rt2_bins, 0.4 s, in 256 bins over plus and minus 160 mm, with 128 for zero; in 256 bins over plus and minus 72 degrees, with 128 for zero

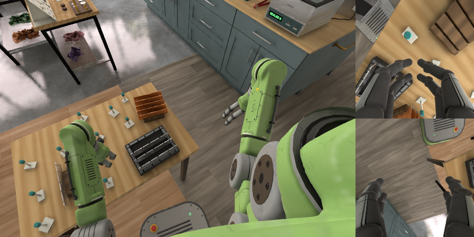R 384 -414 973, 0 0 -100, 19 98 0, 126, tips 18 -74 147, 18 74 147, -18 74 147, -18 -74 147. L 434 193 858, 1 -1 -100, 61 80 0, 10, tips 19 13 146, 18 -13 146, -18 -13 147, -18 13 146. Base. Camera 98 -23 1592, 51 -17 -84, -32 -95 0

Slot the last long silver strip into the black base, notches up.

0 128 128 128 128 128 128 0 128 128 128 128 128 128 128 128 128 128 128 128 111 211 126 128 128 170 235 128 128 128 128 128 128 128 128 128 128 128 128 128 128 128
